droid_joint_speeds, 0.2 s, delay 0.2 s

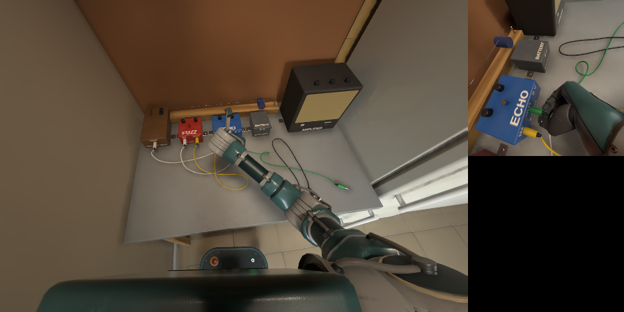R joints 27 9 -49 91 -6 -91 150, 574 8 41, 58 39 -72, 9 -90 -42, 4, tips 15 33 124, 15 61 125, 7 44 69, -10 40 63, -21 39 57. Torso joints 723. Base. Head -1 59. Camera 120 -3 669, 51 -1 -86, -2 -100 0

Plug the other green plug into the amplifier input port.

[0.00, 0.00, 0.00, 0.00, 0.00, 0.00, 0.00, 0.88, 0.002, 0.005, -0.003, 0.001, -0.010, -0.002, 0.000, 0.001, 0.005, 0.001, -0.002, 0.007, -0.003, -0.002, 0.006, 0.000, 0.000, 0.000, 0.00, 0.00, 0.00]
